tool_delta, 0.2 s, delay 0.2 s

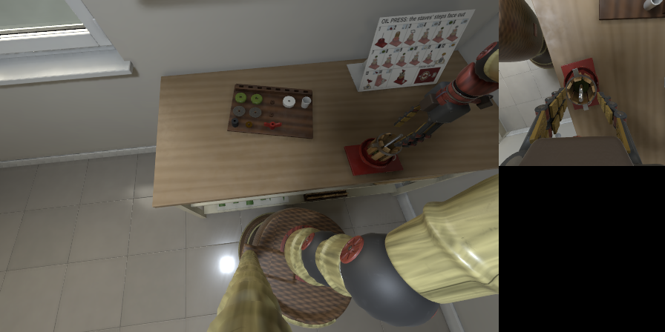R 513 556 335, 0 100 0, 10 0 100, 67. Base. Camera 779, 0 93 36, 100 0 0

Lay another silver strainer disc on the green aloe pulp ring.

R574528495500501489503 B500500500
